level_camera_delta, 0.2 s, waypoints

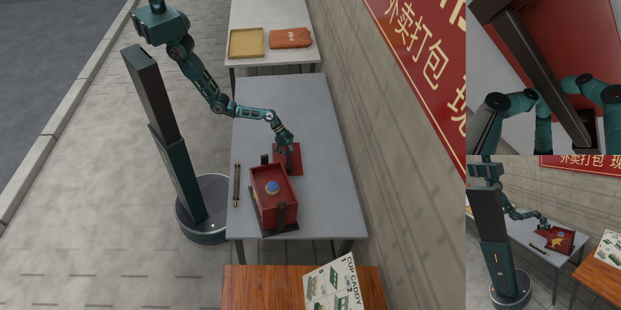R 192 1242 1080, 31 95 -1, -44 15 89, 12, tips 0 -5 152, 27 15 151, -5 3 151. Base. Camera 2121, -7 75 65, 100 10 0

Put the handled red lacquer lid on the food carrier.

R500497500500500500502t500524484i471483484m527485477 B500500500
